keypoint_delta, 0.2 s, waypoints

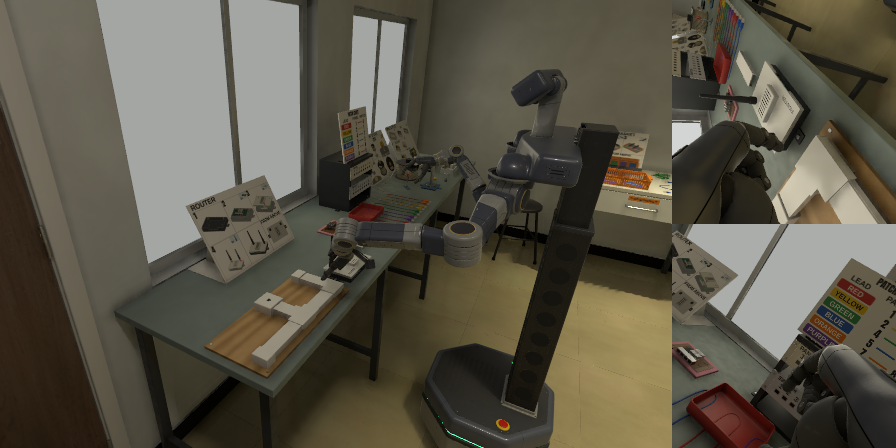R 368 553 1780, -53 85 -4, -85 -52 11, 38, tips 15 11 124, 15 83 125, 6 44 74, -10 41 66, -22 39 60. L 5 661 1080, -49 86 15, -47 -12 -87, 59, tips 15 1 124, 20 -103 125, 6 -44 74, -10 -40 66, -22 -40 59. Base. Camera 1530, 1 41 91, 100 -3 0

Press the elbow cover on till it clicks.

R501499500504503499496498500t500500500m500500500r500500500l500500500 L532458500502500503498499495t500500500i495509501m500500499r500500500l500500499 B500500500
